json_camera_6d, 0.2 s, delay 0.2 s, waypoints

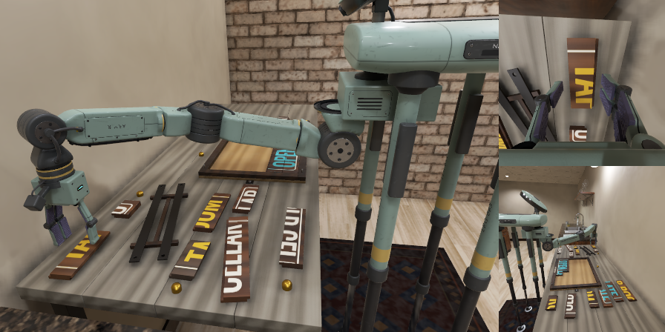R -380 152 704, 4 91 42, -99 -2 15, 64. Base. Camera 479, -4 -90 -42
{"arm": {"position": [-0.380, 0.152, 0.704], "rotation": [-0.144, 0.421, -0.895, -0.989, -0.024, 0.148], "gripper": 0.064}, "base": [0.000, 0.000, 0.000]}

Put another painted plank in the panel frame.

{"arm": {"position": [-0.379, 0.161, 0.708], "rotation": [-0.151, 0.421, -0.894, -0.988, -0.026, 0.154], "gripper": 0.064}, "base": [0.000, 0.000, 0.000]}
